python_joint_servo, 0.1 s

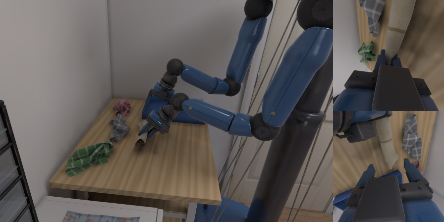R joints -19 4 112 -8 -97 -68, 501 -105 130, 35 -3 -93, 93 -9 35, 84. L joints -30 2 95 -19 -61 -61, 543 16 63, 64 -6 -76, -76 7 -64, 20. Torso joints 780. Base. Camera 480 828 583, -3 -90 -44, -100 0 6
right.servo_j([-0.332, 0.063, 1.956, -0.147, -1.684, -1.183])
right.gripper.move(0.084)
left.servo_j([-0.531, 0.037, 1.653, -0.323, -1.063, -1.067])
left.gripper.move(0.020)
torso.move(0.780)
base.move(0.000, 0.000, 0.000)

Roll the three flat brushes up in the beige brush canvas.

right.servo_j([-0.302, 0.140, 1.883, -0.104, -1.777, -1.205])
left.servo_j([-0.552, -0.005, 1.648, -0.425, -0.932, -0.974])
left.gripper.move(0.018)
